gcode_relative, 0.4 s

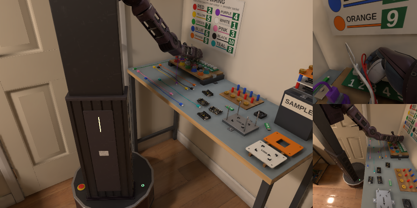R 493 -543 867, 73 20 -66, 43 -88 21, 1, tips 17 29 89, 16 48 91, 6 37 53, -8 37 48, -18 36 43. Base. Camera -1053 -221 1446, 85 -4 -53, -4 -100 1

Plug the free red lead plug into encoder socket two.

G91 G1 X0.1 Y0.4 Z-1.8 A-3.4 B2.9 C3.5 S0.2
M100 (thumb) -0.7 -0.2 1.0
M100 (index) -0.1 -1.0 -1.0
